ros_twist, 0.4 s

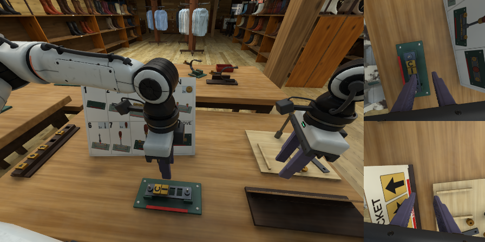R 449 -189 98, 0 0 -100, 100 -5 0, 45. L 341 129 99, 0 0 -100, 98 21 0, 38. Base. Head 18 39. Camera 151 26 443, 74 24 -63, 31 -95 0

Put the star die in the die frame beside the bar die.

right_twist: {linear: {x: 0.000, y: 0.000, z: 0.000}, angular: {x: 0.00, y: 0.00, z: 0.00}}
right_gripper: {position: 0.045}
left_twist: {linear: {x: 0.000, y: 0.000, z: 0.000}, angular: {x: 0.00, y: 0.00, z: 0.00}}
left_gripper: {position: 0.038}
cmd_vel: {linear: {x: -0.010, y: 0.000}, angular: {z: 0.083}}
head: {pan: 0.00, tilt: 0.00}
